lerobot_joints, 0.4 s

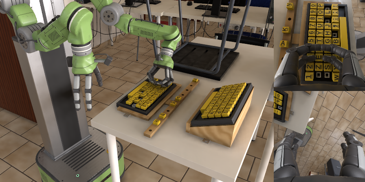R joints 1 0 28 91 108 163 162, 477 -198 210, 1 2 -100, 57 -82 -1, 126, tips 18 -74 147, 18 74 147, -18 74 147, -18 -74 147. L joints 25 -5 28 57 69 -110 16, 445 215 44, 10 -56 -82, -99 -16 -1, 0, tips 18 9 126, 18 -3 126, -18 -16 131, -18 16 131. Torso joints 806. Base. Camera 1092 -634 653, -58 63 -51, 75 66 -4
{"right_j1.pos": 0.6, "right_j2.pos": -0.4, "right_j3.pos": 28.1, "right_j4.pos": 90.7, "right_j5.pos": 108.0, "right_j6.pos": 162.7, "right_j7.pos": 162.0, "right_grip.pos": 100, "right_thumb_x.pos": 18.4, "right_thumb_y.pos": -73.8, "right_thumb_z.pos": 146.7, "right_index_x.pos": 18.4, "right_index_y.pos": 73.7, "right_index_z.pos": 146.7, "right_middle_x.pos": -18.4, "right_middle_y.pos": 73.7, "right_middle_z.pos": 146.7, "right_ring_x.pos": -18.4, "right_ring_y.pos": -73.6, "right_ring_z.pos": 146.7, "left_j1.pos": 25.1, "left_j2.pos": -5.1, "left_j3.pos": 27.6, "left_j4.pos": 57.2, "left_j5.pos": 68.9, "left_j6.pos": -109.8, "left_j7.pos": 16.2, "left_grip.pos": 0, "left_thumb_x.pos": 18.4, "left_thumb_y.pos": 8.8, "left_thumb_z.pos": 126.2, "left_index_x.pos": 18.4, "left_index_y.pos": -3.1, "left_index_z.pos": 125.8, "left_middle_x.pos": -18.4, "left_middle_y.pos": -16.4, "left_middle_z.pos": 130.5, "left_ring_x.pos": -18.4, "left_ring_y.pos": 16.3, "left_ring_z.pos": 130.7, "t1.pos": 805.6, "forward.pos": 0.0, "left.pos": 0.0, "turn_left.pos": 0.0}

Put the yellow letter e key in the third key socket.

{"right_j1.pos": 0.5, "right_j2.pos": -0.3, "right_j3.pos": 28.3, "right_j4.pos": 90.4, "right_j5.pos": 107.8, "right_j6.pos": 162.9, "right_j7.pos": 161.9, "right_grip.pos": 100, "right_thumb_x.pos": 18.4, "right_thumb_y.pos": -73.8, "right_thumb_z.pos": 146.7, "right_index_x.pos": 18.4, "right_index_y.pos": 73.6, "right_index_z.pos": 146.7, "right_middle_x.pos": -18.4, "right_middle_y.pos": 73.6, "right_middle_z.pos": 146.7, "right_ring_x.pos": -18.4, "right_ring_y.pos": -73.6, "right_ring_z.pos": 146.7, "left_j1.pos": 25.1, "left_j2.pos": -4.9, "left_j3.pos": 27.4, "left_j4.pos": 56.7, "left_j5.pos": 69.1, "left_j6.pos": -109.8, "left_j7.pos": 16.0, "left_grip.pos": 20, "left_thumb_x.pos": 18.4, "left_thumb_y.pos": 22.3, "left_thumb_z.pos": 130.2, "left_index_x.pos": 18.4, "left_index_y.pos": -21.8, "left_index_z.pos": 130.2, "left_middle_x.pos": -18.4, "left_middle_y.pos": -20.4, "left_middle_z.pos": 129.8, "left_ring_x.pos": -18.4, "left_ring_y.pos": 20.4, "left_ring_z.pos": 129.9, "t1.pos": 804.8, "forward.pos": 0.0, "left.pos": 0.0, "turn_left.pos": 0.0}
